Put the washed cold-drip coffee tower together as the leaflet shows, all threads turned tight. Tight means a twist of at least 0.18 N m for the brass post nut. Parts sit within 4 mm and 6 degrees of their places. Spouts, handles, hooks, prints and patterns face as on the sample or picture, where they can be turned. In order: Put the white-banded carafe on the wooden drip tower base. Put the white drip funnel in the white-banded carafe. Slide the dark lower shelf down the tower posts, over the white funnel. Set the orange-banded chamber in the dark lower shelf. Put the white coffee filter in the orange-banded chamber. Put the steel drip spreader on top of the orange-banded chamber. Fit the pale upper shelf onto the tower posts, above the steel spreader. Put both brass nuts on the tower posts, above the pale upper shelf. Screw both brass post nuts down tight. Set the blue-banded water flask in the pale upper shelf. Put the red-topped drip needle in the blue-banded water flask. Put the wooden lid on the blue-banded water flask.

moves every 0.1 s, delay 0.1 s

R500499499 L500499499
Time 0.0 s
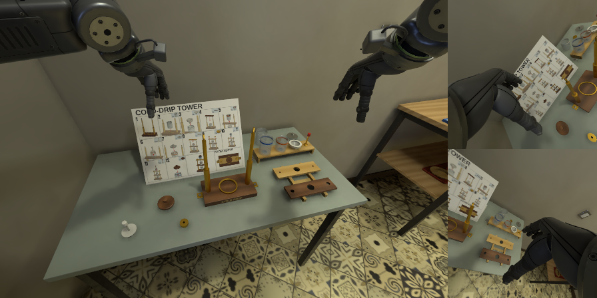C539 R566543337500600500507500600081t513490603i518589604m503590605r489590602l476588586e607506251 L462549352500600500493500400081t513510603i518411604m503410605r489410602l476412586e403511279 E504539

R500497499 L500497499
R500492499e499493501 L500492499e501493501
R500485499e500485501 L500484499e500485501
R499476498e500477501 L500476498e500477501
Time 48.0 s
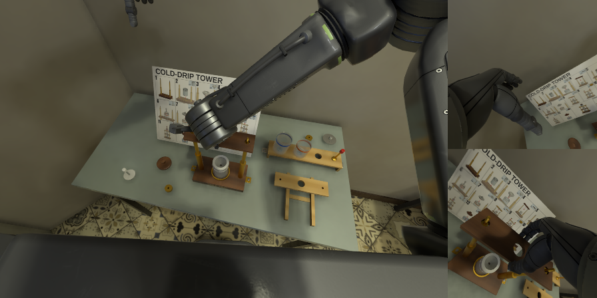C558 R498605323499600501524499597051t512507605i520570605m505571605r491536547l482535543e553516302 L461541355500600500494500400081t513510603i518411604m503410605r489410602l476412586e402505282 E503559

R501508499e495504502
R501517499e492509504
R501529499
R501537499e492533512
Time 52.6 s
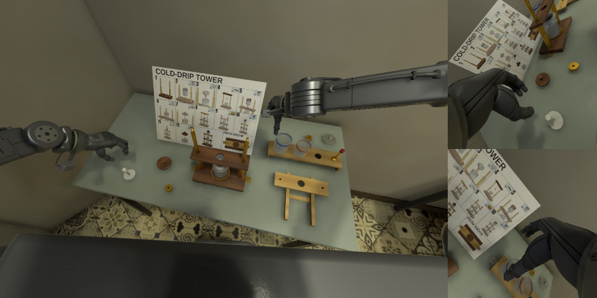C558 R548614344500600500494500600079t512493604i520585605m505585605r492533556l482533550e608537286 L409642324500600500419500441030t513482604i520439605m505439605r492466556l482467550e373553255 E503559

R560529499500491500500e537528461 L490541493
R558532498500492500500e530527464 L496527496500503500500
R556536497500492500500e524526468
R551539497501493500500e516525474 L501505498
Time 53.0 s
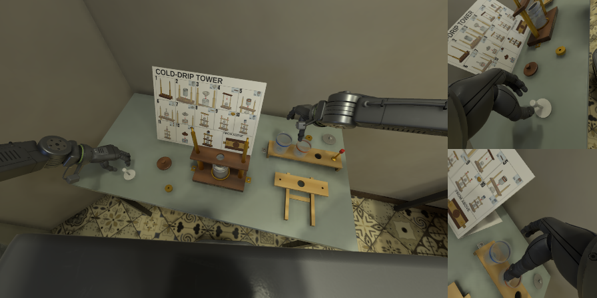C558 R568626343500600500484500599079t512493604i520585605m505585605r492533556l482533550e619547273 L407652323500600500417500444030t513482604i520439605m505439605r492466556l482467550e374557260 E503558

R543543497501494500500
R531541497
R518534498500497499500
R508523498
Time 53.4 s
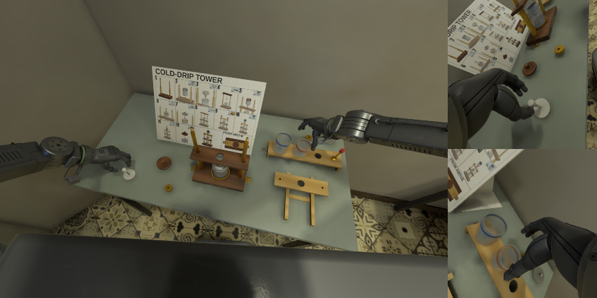C558 R578638343500600500479500598079t512493604i520585605m505585605r492533556l482533550e621554269 L407652323500600500417500444030t513482604i520439605m505439605r492466556l482467550e374557260 E503559

R502512499
hold
hold
hold
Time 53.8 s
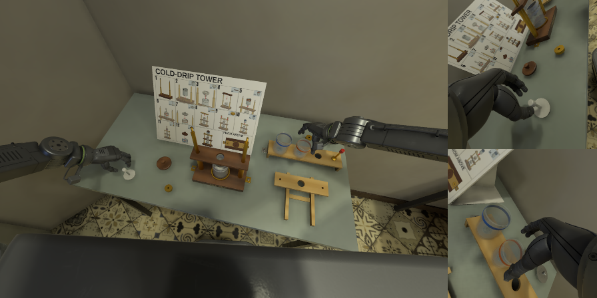C558 R578642343500600500478500598079t512493604i520585605m505585605r492533556l482533550e621555270 L407652323500600500417500444030t513482604i520439605m505439605r492466556l482467550e375557260 E503559

hold
hold
L500499499
R499499499
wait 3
R500508499t501503500i500497500m500497500 L500504499t500498500i500503500m500503500
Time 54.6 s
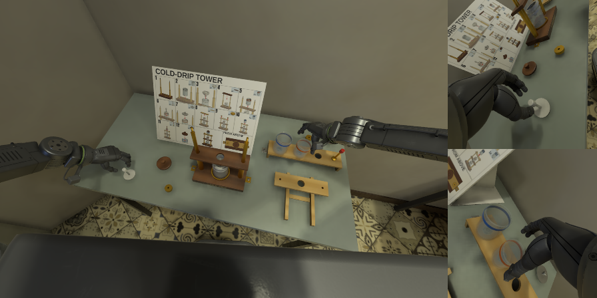C558 R578641343500600500478500598079t512493604i520585605m505585605r492533556l482533550e621555270 L407652323500600500417500444030t513482604i520439605m505439605r492466556l482467550e374557260 E503559

R500515499t501508500i500492500m500492500 L499510498t500495500i500505500m500505500
R500519499t500512500i500489500m500488500 L499512498i500505500m500505500
R500517500t500511500i500489500m500488500 L500510499t500496500i500505500m500505500
R500513500t500511500i500489500m500488500 Lt500496500i500505500m500505500
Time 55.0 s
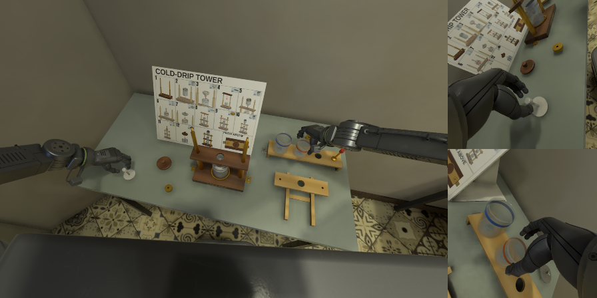C558 R578647343500600500478500598057t513504605i520574606m505574605r492533556l482533550e619559271 L407655323500600500417500444021t513477604i520444605m505444605r492466556l482467550e375558262 E503559

R501509499t500511500i500489500m500490500 Li500505500m500505500
Rt500504500i500500499m500499500r500500499l501500499 Lt500497500i500506500m500505500
Rt500510499i500499499m500498499r500500498l501500498 Lt500496500i500505500m500505500
Rt501516499i499496500m500495499r500500497
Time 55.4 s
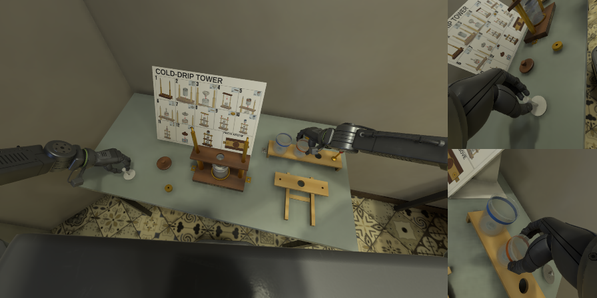C558 R578649343500600500478500598049t512508604i520570605m505570605r492533555l482533549e619560272 L407656323500600500417500444010t513473604i520451606m505451606r492466556l482467550e375559262 E503559

Rl501500498 Lt500496500
Rt501516499i499492500m500491499r500500497l501500498 Lt500498499i499502499m500502499
Rt501516498 Lt500493498i499504499m500504498r500500498l501500499
Rr500500498l500500498 Lt500490497i499506498m500506497l501500498
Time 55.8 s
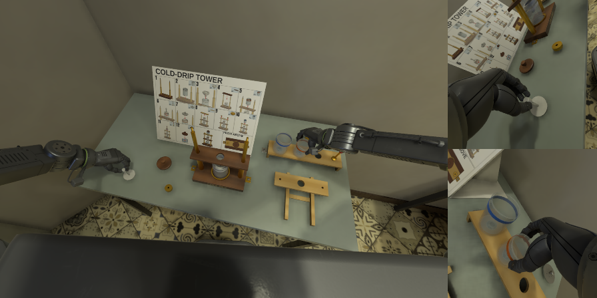C558 R578649343500600500478500598048t512509605i520569605m505570605r492533552l483533547e619560272 L407656323500600500417500444008t513472604i520452605m505452605r492466555l482467550e375559262 E503559

Rr500500498l500500498 Lr500500497
Lt501490497l501500498
Rt502516498r500500498l500500498 Lr500500498l500500498
Lr500500498
